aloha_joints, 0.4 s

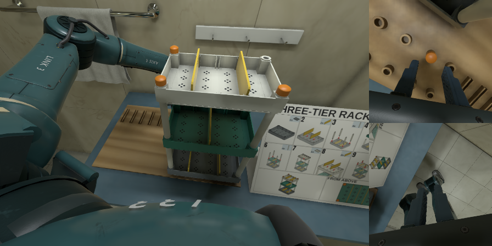R joints 131 72 -121 131 -76 88 -99, 330 -279 253, 1 1 -100, -43 -90 -1, 14. L joints 97 41 -125 75 -69 65 67, 520 289 74, -9 -8 -99, -66 75 0, 38. Torso joints 405. Base. Head 29 47. Camera 99 38 553, 60 33 -73, 48 -88 0
[1.684, 0.709, -2.182, 1.306, -1.197, 1.126, 1.169, 0.35, 2.278, 1.249, -2.116, 2.285, -1.329, 1.527, -1.719, 0.13, 0.405, 0.000, 0.000, 0.000, 0.500, 0.819]

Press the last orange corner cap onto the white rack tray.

[1.679, 0.708, -2.183, 1.308, -1.201, 1.119, 1.170, 0.35, 2.278, 1.248, -2.116, 2.285, -1.329, 1.527, -1.719, 0.13, 0.405, 0.000, 0.000, 0.000, 0.498, 0.819]
